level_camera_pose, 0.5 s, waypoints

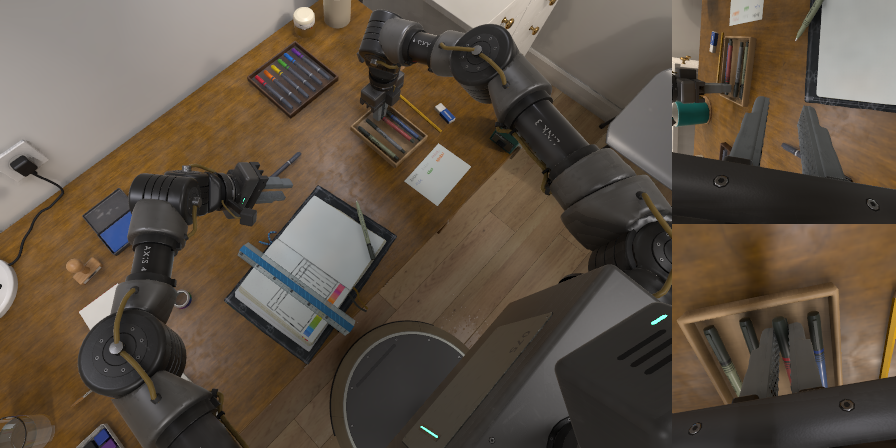R 115 902 643, 4 100 -3, 69 0 72, 10. L -113 765 356, 70 64 33, -50 76 -42, 26. Camera 929, 0 94 34, 100 0 0
R529725411504600497569500572010 L472691339570564533450576458026

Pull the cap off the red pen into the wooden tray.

R519714395484597481572525565000 L479693342568566532448574458026
